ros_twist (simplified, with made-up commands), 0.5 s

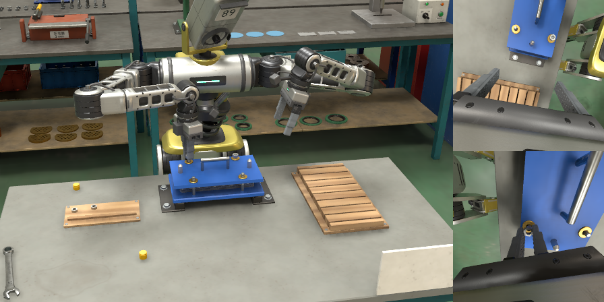R 255 -83 121, 0 0 -100, 94 34 0, 16. L 312 203 233, 1 -31 -95, -100 -1 0, 110. Base. Camera 1961 -243 1002, -88 14 -45, 16 99 1

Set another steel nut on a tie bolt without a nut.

right_twist: {linear: {x: -0.001, y: 0.001, z: -0.019}, angular: {x: 0.00, y: 0.00, z: 0.00}}
right_gripper: {position: 0.000}
left_twist: {linear: {x: 0.000, y: 0.000, z: 0.000}, angular: {x: 0.00, y: 0.00, z: 0.00}}
left_gripper: {position: 0.110}
cmd_vel: {linear: {x: 0.000, y: 0.000}, angular: {z: 0.000}}
